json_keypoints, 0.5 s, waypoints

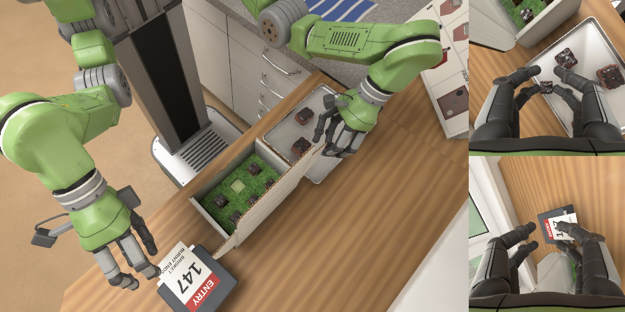R 520 -394 188, 59 -16 -79, -76 21 -61, 32, tips 18 -24 146, 18 24 147, -18 24 147, -18 -24 147. L 580 50 79, -7 -42 -91, -80 56 -20, 19, tips 18 18 147, 18 -17 146, -18 -19 147, -18 19 147. Base. Camera 653 -288 652, -33 26 -91, 69 72 -4
{"right": {"points": [449.1, -375.3, 282.8, 539.8, -399.8, 203.8, 500.3, -389.1, 172.0], "thumb": [18.4, -24.3, 146.4], "index": [18.4, 23.6, 146.9], "middle": [-18.4, 23.6, 146.9], "ring": [-18.4, -23.6, 146.9]}, "left": {"points": [587.7, 100.7, 187.8, 564.0, 61.3, 75.3, 595.3, 39.3, 83.2], "thumb": [18.4, 17.8, 146.8], "index": [18.4, -17.3, 146.3], "middle": [-18.4, -18.9, 147.1], "ring": [-18.4, 18.5, 146.8]}, "base": [0.0, 0.0, 0.000]}

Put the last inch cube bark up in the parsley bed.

{"right": {"points": [449.0, -374.8, 283.0, 539.9, -399.4, 204.1, 500.2, -388.6, 172.2], "thumb": [18.4, -24.3, 147.2], "index": [18.4, 23.9, 147.0], "middle": [-18.4, 23.9, 147.0], "ring": [-18.4, -23.9, 147.0]}, "left": {"points": [557.4, 102.0, 193.5, 556.4, 76.7, 74.5, 564.4, 41.2, 88.4], "thumb": [18.4, 17.8, 146.9], "index": [18.4, -17.2, 146.4], "middle": [-18.4, -10.9, 144.1], "ring": [-18.4, 12.4, 144.8]}, "base": [0.2, 0.2, 0.000]}
